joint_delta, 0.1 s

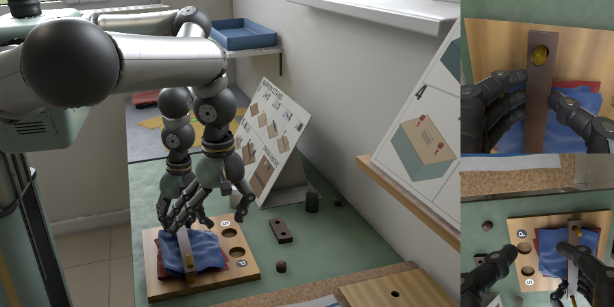R joints 121 59 -123 126 -76 9 -32, 424 -298 191, 0 0 -100, -99 -10 0, 41, tips 0 -30 145, 23 102 129, 0 28 147, -23 102 129. L joints 96 -11 -114 102 -61 5 28, 327 -116 67, -9 -2 -100, 99 12 -9, 20, tips 0 20 144, 23 -18 146, 0 -18 146, -23 -18 146. Torso joints 741. Base. Camera 377 -990 662, 9 90 -43, 99 -12 -6

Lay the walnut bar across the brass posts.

R500500500500500500500501t500499500i500499500m500500500r500500500 L500501500500500500499485t500478490i500513496m500512496r500514495 B500500500
